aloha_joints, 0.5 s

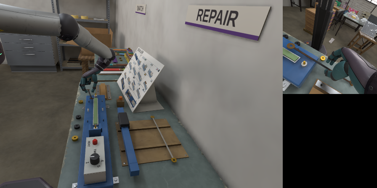R joints -23 97 49 36 141 -100 49, 449 296 62, -3 -29 -96, -99 -9 6, 21, tips 15 29 124, 24 65 125, 6 65 125, -10 40 66, -21 39 59. Torso joints 848. Base. Camera 497 -621 511, 25 86 -45, 97 -24 8
[-0.395, 1.697, 0.856, 0.624, 2.454, -1.746, 0.859, 0.22, 0.015, 0.029, 0.124, 0.024, 0.065, 0.125, 0.006, 0.065, 0.125, -0.010, 0.040, 0.066, -0.021, 0.039, 0.059, 0.848, 0.000, 0.000, 0.000]

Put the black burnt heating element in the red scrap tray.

[-0.397, 1.720, 0.851, 0.608, 2.445, -1.734, 0.846, 0.16, 0.015, 0.033, 0.124, 0.024, 0.060, 0.126, 0.006, 0.061, 0.125, -0.010, 0.040, 0.066, -0.021, 0.039, 0.059, 0.849, 0.000, 0.000, 0.000]
